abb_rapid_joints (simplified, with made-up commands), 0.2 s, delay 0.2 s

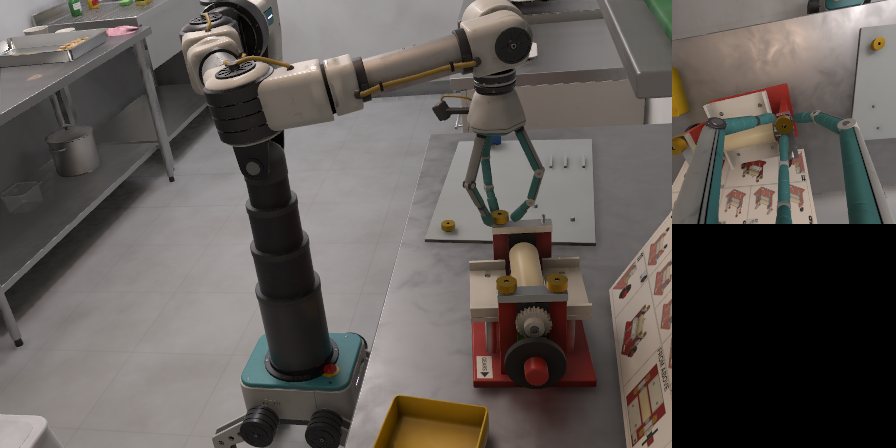R joints 93 66 -85 83 -91 97 145, 541 -414 175, 0 0 -100, 62 78 0, 33, tips 0 -23 199, 19 11 199, -20 11 199. Torso joints 388. Base. Camera 590 -1459 727, -26 85 -46, 97 22 -13
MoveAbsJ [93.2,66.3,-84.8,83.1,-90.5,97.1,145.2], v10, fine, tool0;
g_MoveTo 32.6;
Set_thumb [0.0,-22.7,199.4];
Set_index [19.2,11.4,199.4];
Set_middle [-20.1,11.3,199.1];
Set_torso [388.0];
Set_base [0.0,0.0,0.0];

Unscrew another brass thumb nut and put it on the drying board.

MoveAbsJ [95.4,66.3,-87.4,82.9,-89.5,96.7,154.6], v60, fine, tool0;
g_MoveTo 9.4;
Set_thumb [0.0,-13.9,199.4];
Set_index [16.1,9.5,199.6];
Set_middle [-14.0,8.2,199.1];
Set_torso [385.2];
Set_base [0.1,0.0,0.0];
